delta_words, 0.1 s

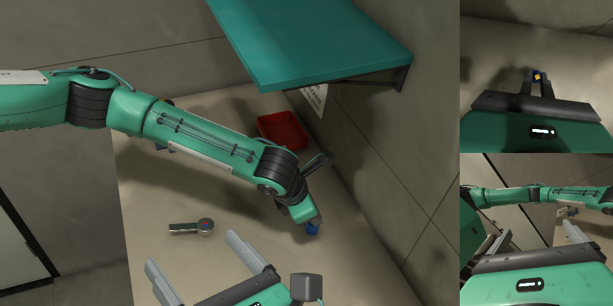R -48 442 253, -58 7 81, 78 33 54, 110. L 175 715 501, 48 87 12, 24 1 -97, 17. Base. Camera 773, -1 72 70, 100 1 0

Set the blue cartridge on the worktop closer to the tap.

R right 0 tipaway 0 L left 1 up 9 away 1 tipaway 0 close 17 B500500500
